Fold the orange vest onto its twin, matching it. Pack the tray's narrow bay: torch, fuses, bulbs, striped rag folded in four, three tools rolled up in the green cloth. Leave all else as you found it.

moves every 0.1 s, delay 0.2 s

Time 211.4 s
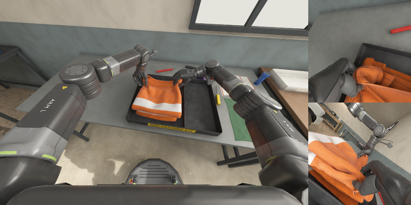C553 R544619378457590507410457505007t526537623i522560627m509557628r488548619l472585610e596575302 L491621383530591473564460435007t506472623i522452625m504448628r487453622l472451609e446557315 E500550

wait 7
R500500499500500498500t496538479i497471487m496483492r500501500 L499501499501500501500t513457481i497522488m502516491r500498500l500498500
R501500499500500496500t493518492i499488495m495496496r499511502l500499500 L498500500502500502500t510475492i499504497m500500496r500491500l498491501
R501500500499500495500t490490500i500510498m495514497r499523503l500497499 L498500500503501503500t509501501i500479502m501482498r498477501l499475501
R501500499499500495500t489478501i499518498m497518498r499523502 L497500500503501503500t509514502i500474501m501477499r498468501l500473500
R501498499499500496500t490477501i499518498m499517498r501514500e500492502 L496499501503500503500t509517501i499475498m502483498r501478499l501482499e501495500
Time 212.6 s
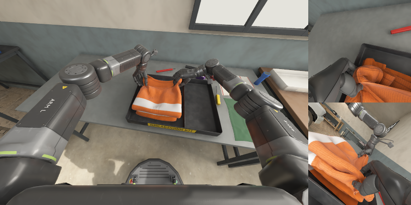C553 R545619378461592506408460505014t524534623i522564627m505563627r487560621l472583610e596574302 L490621383528593474565462434015t507471623i522443626m503440627r487443622l470439611e446556315 E500550

R502497499500500496500t493481500i499513498m500513499r501511499 L497498501503500503500t506516500m501488499l502490498
R502496499500500495500t498493500i500504500m500505500 L499497500503500503500t505510499i500494499r502497499
R502498498499500495500t501501500i500499500 L498498499503500503500i500500501m500497500
R501497499499500496500t502504500i500497501m500498500 L497497500503500503500t501502500i500502501
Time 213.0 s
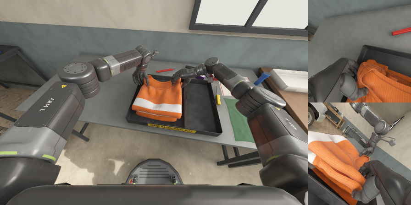C553 R546619378466594505406466505057t513510624i521582625m504581625r488579621l472582609e597572302 L489621384524594478566467432055t517490624i521419625m504421625r488421621l472419609e446555315 E500550

R501497499499499496500t502510500r500497500l500496500 L497497500503500503500
R501497499499499495500t501517498i500494500m500496499r500496500 L497497500503500503500t499498501
R502498498499500495500t501519497i500491499m500495499r500496500l500496500 L497498500502500503500t499496500
R501498498500500496500t500510498i500493499r500495500l500496500 L497498501502500503500t498495500
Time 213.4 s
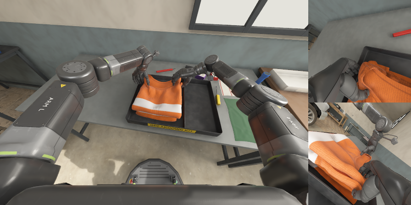C553 R547619378472596503404472505043t515521624i521578625m504579625r488577621l472579609e596570303 L489620384520596481567473431057t518492624i521421626m504420625r488420621l472418609e445554315 E500550

R502497499500500496500t500502500m500496500r500494500l500495500 L497498500503500503500t498495500
R502497499499500496500t500498501i500498500l500495500 L497498500503500503500t498495500
R501498498499500495500t500497501i500499500r500497500 L497498500503500503500t498494500
R501498498499500495500t500497501m500498500r500498500l501497500 L497498500502500503500
